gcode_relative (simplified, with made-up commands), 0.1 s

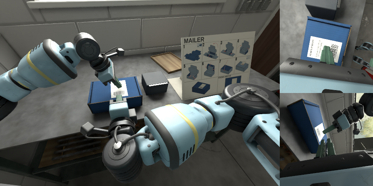R 462 108 133, 93 29 -21, 20 6 98, 8. L 583 145 98, 21 -32 -92, -95 -30 -11, 0. Base. Head 6 44. Camera 205 8 428, 71 7 -70, 10 -100 0

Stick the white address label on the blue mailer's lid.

T1 G91 G1 X0.0 Y0.0 Z0.0 A0.0 B0.0 C0.0 S9.1
T2 G91 G1 X-8.1 Y-2.4 Z-3.1
